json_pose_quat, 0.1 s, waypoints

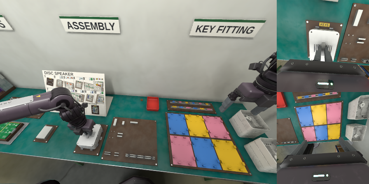R 413 -356 305, 0 0 -100, 0 -100 0, 110. L 351 314 67, 0 0 -100, 1 -100 0, 11. Base. Camera 135 9 646, 70 8 -71, 11 -99 0
{"right": {"position": [0.413, -0.356, 0.305], "rotation": [0.000, -1.000, 0.000, 0.001], "gripper": 0.110}, "left": {"position": [0.351, 0.314, 0.067], "rotation": [0.002, 1.000, 0.007, 0.000], "gripper": 0.011}, "base": [0.000, 0.000, 0.000]}

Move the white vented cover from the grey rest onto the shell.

{"right": {"position": [0.413, -0.355, 0.305]}, "left": {"position": [0.351, 0.316, 0.065], "rotation": [-0.023, 1.000, 0.007, -0.020], "gripper": 0.007}}
